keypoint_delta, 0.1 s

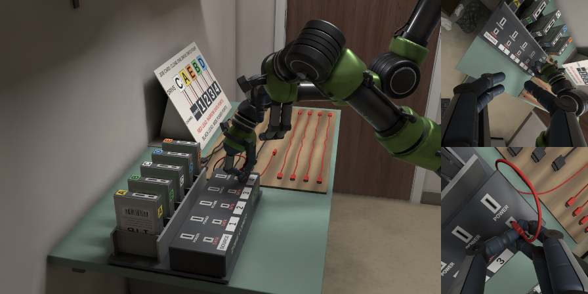R 46 603 1110, 4 98 20, 81 -15 57, 0, tips 0 0 138, 12 12 148, -12 -12 138. L 82 366 878, -19 92 33, -29 -38 88, 32, tips 0 25 145, 12 -23 146, -12 -24 146. Base. Camera 690, -1 43 90, 100 2 0

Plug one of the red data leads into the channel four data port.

R500499502502500500502500500t500524482i500463478m500487490 L499500500498499505501502497t500500500i500500500m500500500 B500500500
